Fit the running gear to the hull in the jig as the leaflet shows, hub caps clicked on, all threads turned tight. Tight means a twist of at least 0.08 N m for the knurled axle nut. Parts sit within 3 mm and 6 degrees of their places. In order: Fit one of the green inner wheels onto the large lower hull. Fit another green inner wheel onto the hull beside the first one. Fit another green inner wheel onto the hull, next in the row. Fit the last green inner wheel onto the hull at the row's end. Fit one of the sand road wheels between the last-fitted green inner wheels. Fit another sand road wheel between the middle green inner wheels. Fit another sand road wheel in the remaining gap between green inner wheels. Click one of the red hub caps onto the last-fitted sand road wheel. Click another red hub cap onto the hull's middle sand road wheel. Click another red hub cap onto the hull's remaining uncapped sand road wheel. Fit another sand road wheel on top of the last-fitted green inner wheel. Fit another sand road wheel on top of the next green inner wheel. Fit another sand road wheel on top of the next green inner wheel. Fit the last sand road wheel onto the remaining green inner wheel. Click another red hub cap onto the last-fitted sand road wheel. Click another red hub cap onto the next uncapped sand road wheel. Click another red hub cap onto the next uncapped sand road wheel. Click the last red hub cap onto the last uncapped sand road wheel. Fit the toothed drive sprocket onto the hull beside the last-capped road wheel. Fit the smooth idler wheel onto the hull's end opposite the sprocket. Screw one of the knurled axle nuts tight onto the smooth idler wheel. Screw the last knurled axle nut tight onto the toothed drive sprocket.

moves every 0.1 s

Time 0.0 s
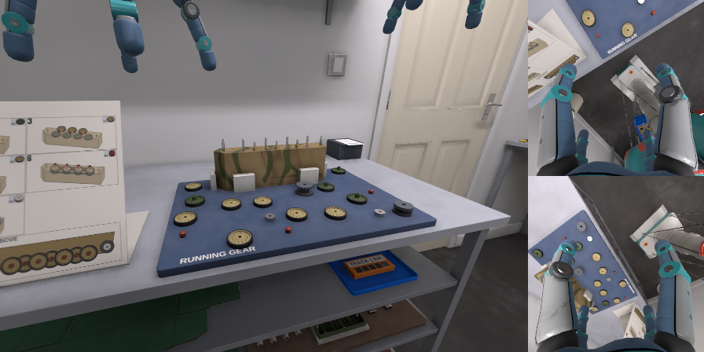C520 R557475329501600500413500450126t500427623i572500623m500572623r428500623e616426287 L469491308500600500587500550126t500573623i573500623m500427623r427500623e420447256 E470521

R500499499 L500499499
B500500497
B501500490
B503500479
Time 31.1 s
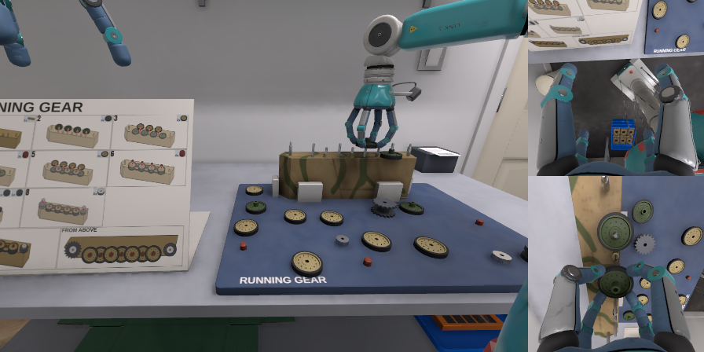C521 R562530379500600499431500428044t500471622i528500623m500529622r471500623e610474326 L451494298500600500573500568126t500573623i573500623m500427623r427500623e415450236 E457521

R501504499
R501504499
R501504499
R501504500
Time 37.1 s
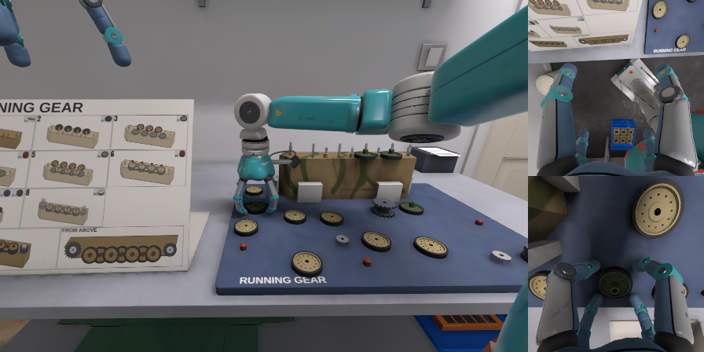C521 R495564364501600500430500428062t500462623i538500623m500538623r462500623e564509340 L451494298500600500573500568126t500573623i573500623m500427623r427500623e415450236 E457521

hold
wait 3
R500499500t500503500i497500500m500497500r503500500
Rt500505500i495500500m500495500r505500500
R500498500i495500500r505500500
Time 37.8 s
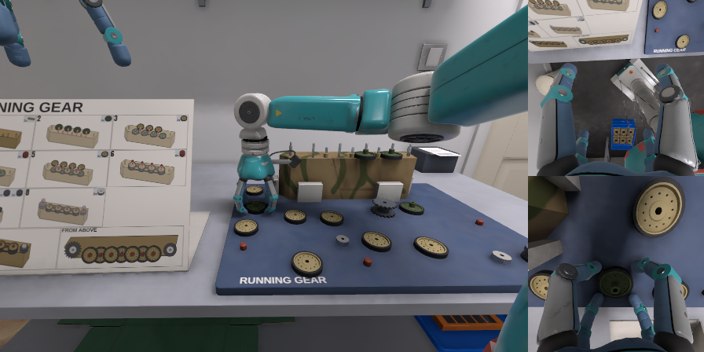C521 R495564364501600500430500428058t500465623i536500623m500536623r464500623e564509340 L451494298500600500573500568126t500573623i573500623m500427623r427500623e415450236 E457521

Rt500505500i495500500m500495500r505500500
Rt500504500i495500500m500495500r505500500
Rt500504500i495500500m500495500r505500500
Rt500504500i495500500m500495500r505500500
Rt500504500i498500500m500495500r502500500
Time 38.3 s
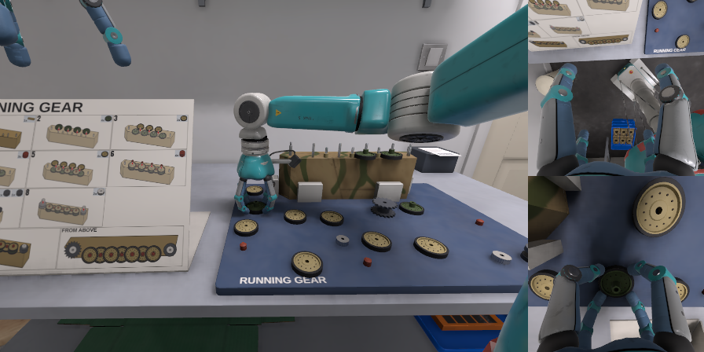C521 R495564364501600500430500428047t500470623i530500623m500531623r470500623e563509340 L451494298500600500573500568126t500573623i573500623m500427623r427500623e415450236 E457521

Rt500502500i496500499m500496499r504500499
Rt500506498i490500497m500491497r510500497
Rt500510496i484500494m500485494r516500494
Rt500510496
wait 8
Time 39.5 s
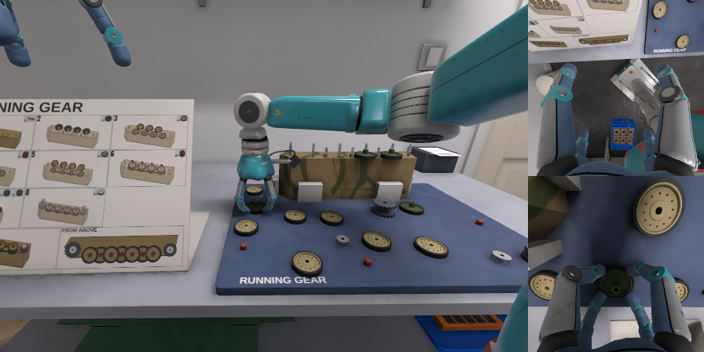C520 R497562366501600500429500429043t500472623i528500623m500529623r472500623e565507341 L451492300500600500574500567126t500573623i573500623m500427623r427500623e414448239 E457521

R501493499
R502486499
R505477501
R510469502
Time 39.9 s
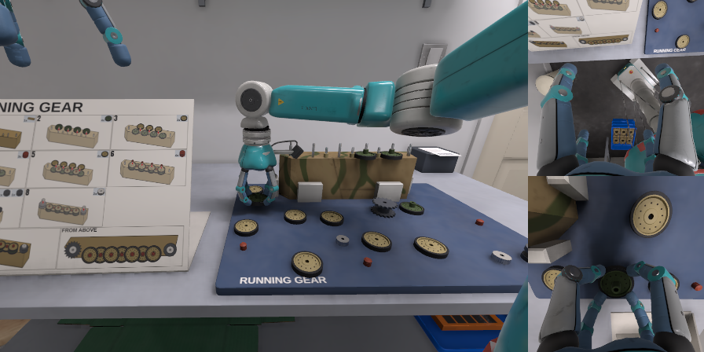C520 R498557367501600500429500429043t500472623i528500623m500529623r472500623e566504342 L451492300500600500574500567126t500573623i573500623m500427623r427500623e414448239 E457521

R516461504
R521456506
R525456507499500501500
R528458507
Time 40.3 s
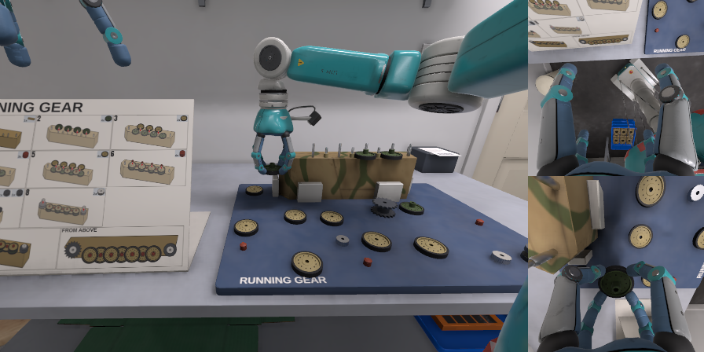C521 R506539368500600500430500428043t500472623i528500623m500529623r472500623e572497343 L451494298500600500573500568126t500573623i573500623m500427623r427500623e415450236 E457521

R532461508
R535464509e526474497
R539471510e530469494
R543478512
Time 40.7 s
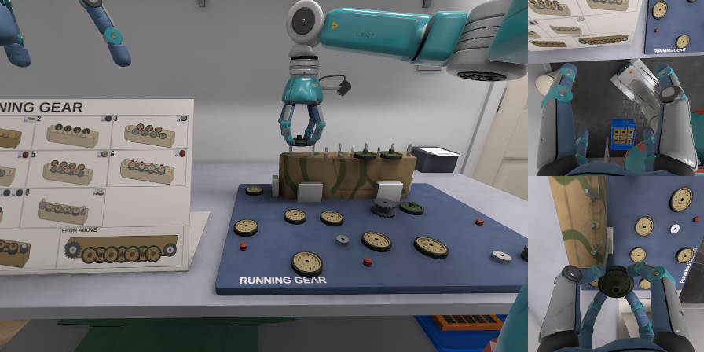C520 R524523374500600499429500429043t500472623i528500623m500529623r472500623e586483342 L451492300500600500574500567126t500573623i573500623m500427623r427500623e414448239 E457521

R546487513
R547494513
R542497511
R534498509
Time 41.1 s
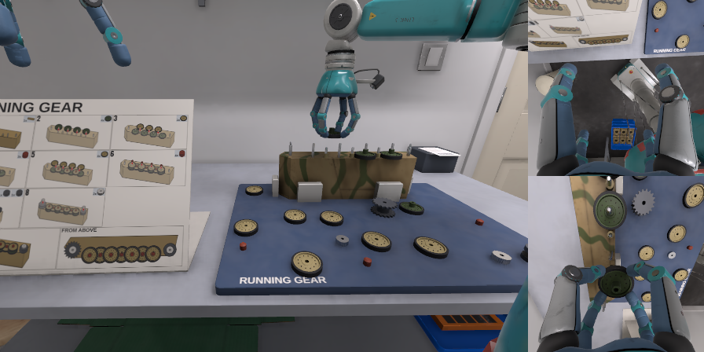C521 R541523377500600499431499428043t500472623i528500623m500529623r472500623e598477335 L451494297500600500573500568126t500573623i573500623m500427623r427500623e415450236 E457521

R523502506
R513504504
R506504502
R502504500
